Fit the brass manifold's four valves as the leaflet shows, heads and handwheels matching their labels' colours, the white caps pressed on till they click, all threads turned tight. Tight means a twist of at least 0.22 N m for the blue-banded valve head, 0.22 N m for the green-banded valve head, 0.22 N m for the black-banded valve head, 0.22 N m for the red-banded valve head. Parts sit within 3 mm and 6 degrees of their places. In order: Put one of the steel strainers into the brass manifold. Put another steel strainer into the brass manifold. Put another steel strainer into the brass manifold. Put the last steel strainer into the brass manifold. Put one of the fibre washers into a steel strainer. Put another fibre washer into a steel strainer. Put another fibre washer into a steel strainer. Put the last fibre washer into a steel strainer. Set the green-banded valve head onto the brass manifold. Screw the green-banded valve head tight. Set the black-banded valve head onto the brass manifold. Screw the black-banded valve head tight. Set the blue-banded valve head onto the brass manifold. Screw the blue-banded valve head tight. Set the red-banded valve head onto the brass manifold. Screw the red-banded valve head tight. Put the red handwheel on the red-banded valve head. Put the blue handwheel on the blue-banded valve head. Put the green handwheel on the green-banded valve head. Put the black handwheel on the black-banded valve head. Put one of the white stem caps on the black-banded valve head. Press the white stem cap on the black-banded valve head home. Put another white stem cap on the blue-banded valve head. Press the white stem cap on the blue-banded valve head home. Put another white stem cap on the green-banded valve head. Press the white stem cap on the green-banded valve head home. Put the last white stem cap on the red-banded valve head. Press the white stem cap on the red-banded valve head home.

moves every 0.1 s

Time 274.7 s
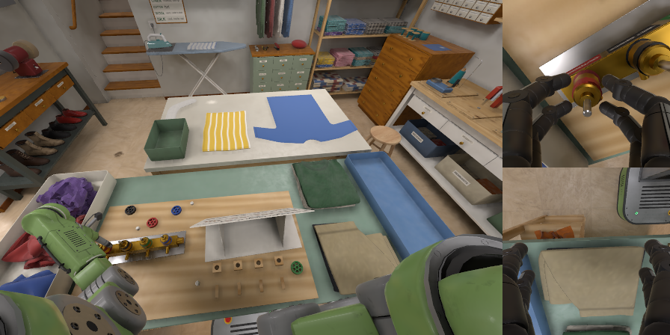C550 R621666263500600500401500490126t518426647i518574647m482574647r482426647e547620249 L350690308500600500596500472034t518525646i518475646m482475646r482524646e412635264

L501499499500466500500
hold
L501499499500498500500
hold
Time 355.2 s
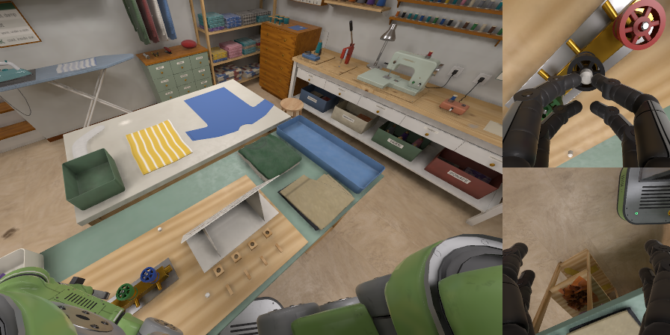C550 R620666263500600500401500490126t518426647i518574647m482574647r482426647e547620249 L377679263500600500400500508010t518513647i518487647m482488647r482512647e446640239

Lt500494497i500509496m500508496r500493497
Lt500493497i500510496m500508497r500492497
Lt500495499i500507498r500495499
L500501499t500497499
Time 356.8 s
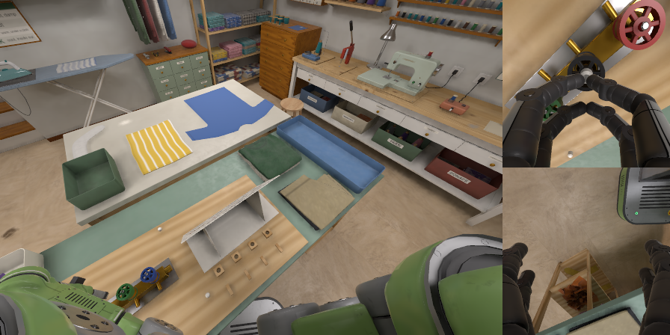C550 R620666263500600500401500490126t518426647i518574647m482574647r482426647e547620249 L377679263500600500400500508001t518507645i518490646m482494645r482507645e446640239

Li500505498m500502499r500498499
Lt501500500i500504499m500501500r500499500
Lt500504501i500499500m500496501r500504501
Lt500508502i500494501m500491502r500509502
Lt500509502i500492501m500490502r500510502
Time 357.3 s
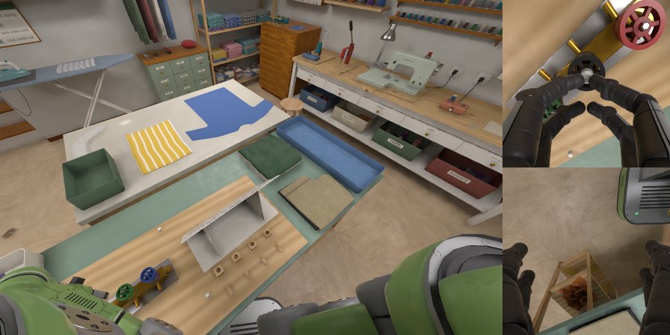C550 R620666263500600500401500490126t518426647i518574647m482574647r482426647e547620249 L377679263500600500400500508006t518511646i518489646m482490646r482510646e446640239

Lt500507501i500492501m500492501r500507501
Lt500503500i500496500
hold
hold
L500501500
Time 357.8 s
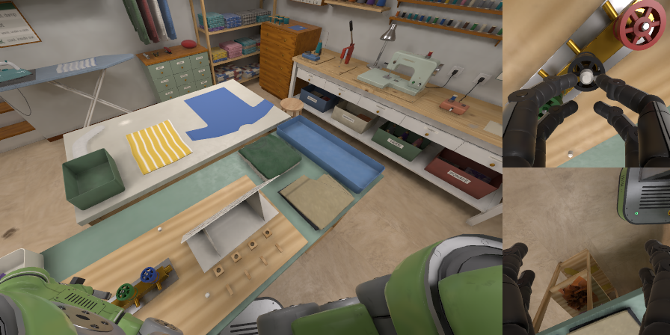C550 R620666263500600500401500490126t518426647i518574647m482574647r482426647e547620249 L377679263500600500400500508019t518518647i518482646m482483647r482517647e446640239

L500503500
L500504500
L500504500
L500503499
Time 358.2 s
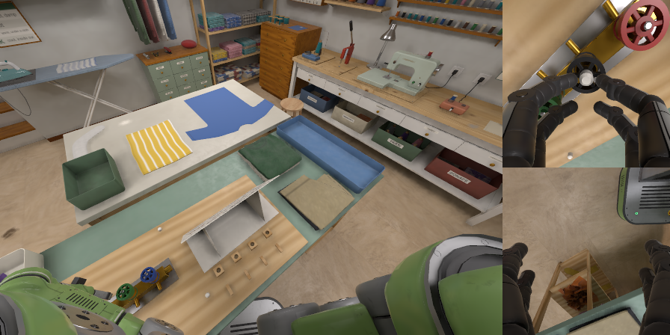C550 R620666263500600500401500490126t518426647i518574647m482574647r482426647e547620249 L377681263500600500400500508019t518518647i518482646m482482647r482517647e446640239

L500501499
hold
hold
Lt500495500i500505500m500505500r500495500
hold
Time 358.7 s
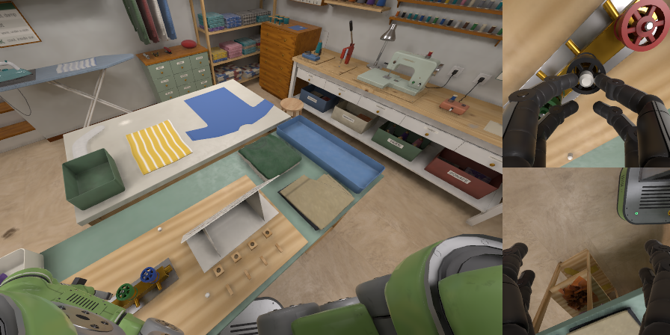C550 R620666263500600500401500490126t518426647i518574647m482574647r482426647e547620249 L377681263500600500400500508015t518515647i518484647m482484647r482515647e446641239

Lt500495500m500505500
Lt500497499i500504499m500504499r500497499
Lt500494497i500509496m500507496r500493496
Lt500492496i500512495m500509495r500490495
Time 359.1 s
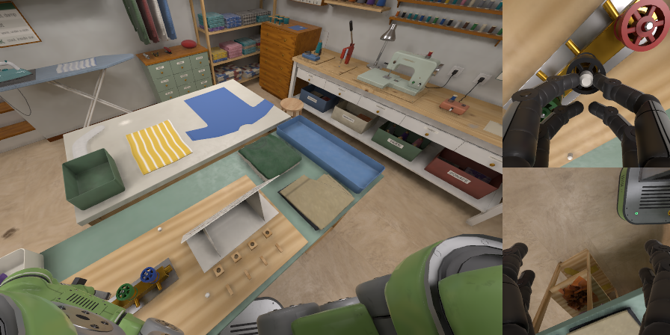C550 R620666263500600500401500490126t518426647i518574647m482574647r482426647e547620249 L377681263500600500400500508012t518514647i518486646m482491644r482509644e446641239

Lt500493497i500510496m500506497r500493497
Lt500492496i500511495m500505498r500495498
Li500512495r500495498
Lt500491497i500513495m500506498r500494498
Lt500491497
L500497500
hold
